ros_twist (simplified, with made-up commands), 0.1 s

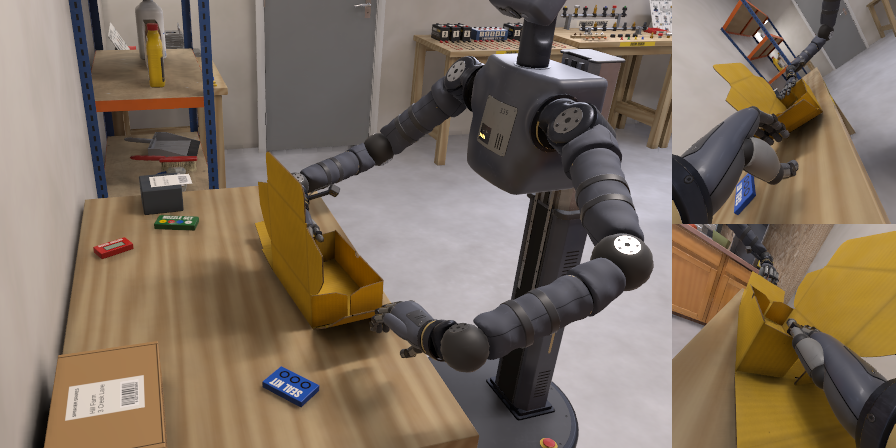R 542 -79 15, -1 50 -87, 28 83 48, 26, tips 50 106 74, 26 139 102, 5 154 102, -18 145 97, -41 125 80. L 498 357 80, 9 -49 -87, -15 85 -50, 39, tips 15 -20 124, 21 -74 125, 4 -75 125, -12 -76 122, -28 -78 109. Base. Camera 928 1199 778, -30 -84 -45, -95 32 4

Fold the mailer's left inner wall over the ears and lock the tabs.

right_twist: {linear: {x: 0.002, y: -0.008, z: -0.006}, angular: {x: 0.00, y: 0.00, z: 0.00}}
right_gripper: {position: 0.027}
right_thumb: {thumb_x: 0.000, thumb_y: 0.000, thumb_z: 0.000}
right_index: {index_x: 0.000, index_y: 0.000, index_z: 0.000}
right_middle: {middle_x: 0.000, middle_y: 0.000, middle_z: 0.000}
right_ring: {ring_x: 0.000, ring_y: 0.000, ring_z: 0.000}
right_little: {little_x: 0.000, little_y: 0.000, little_z: 0.000}
left_twist: {linear: {x: 0.012, y: -0.061, z: -0.047}, angular: {x: -0.08, y: -0.02, z: 0.01}}
left_gripper: {position: 0.043}
left_thumb: {thumb_x: -0.002, thumb_y: 0.012, thumb_z: -0.001}
left_index: {index_x: 0.000, index_y: -0.010, index_z: 0.001}
left_middle: {middle_x: 0.000, middle_y: -0.015, middle_z: 0.001}
left_ring: {ring_x: 0.000, ring_y: 0.000, ring_z: 0.000}
left_little: {little_x: -0.001, little_y: -0.014, little_z: -0.001}
cmd_vel: {linear: {x: 0.000, y: 0.000}, angular: {z: 0.00}}
